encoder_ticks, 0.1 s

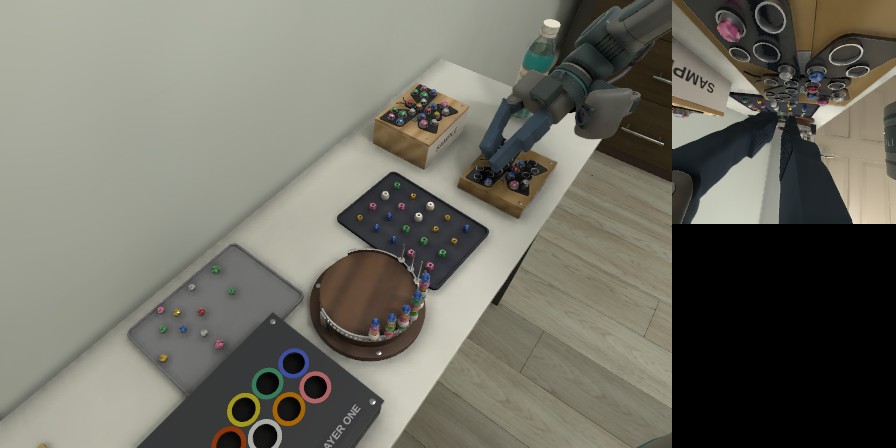R joints 68 68 72 43 87 -142, 385 -437 68, 44 74 -51, -82 56 11, 10. Torso joints 103. Base. Camera 410 145 565, 25 -58 -78, -92 -39 0
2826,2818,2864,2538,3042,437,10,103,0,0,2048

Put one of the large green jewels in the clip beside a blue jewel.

2825,2830,2856,2539,3038,435,8,103,0,0,2048
